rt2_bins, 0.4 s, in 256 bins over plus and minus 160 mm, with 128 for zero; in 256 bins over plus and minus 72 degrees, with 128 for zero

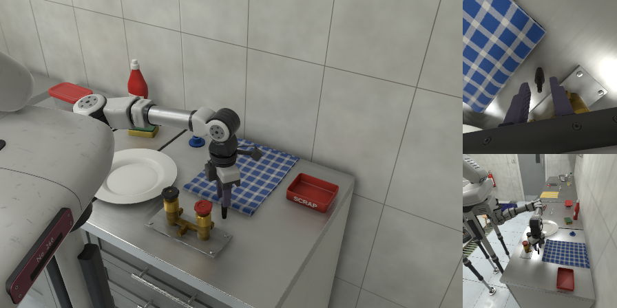R 543 -317 72, 0 -1 -100, -84 -55 1, 30. Base. Camera -333 -499 841, 80 15 -57, 19 -98 1

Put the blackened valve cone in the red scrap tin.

0 128 128 122 128 128 128 255 128 128 128
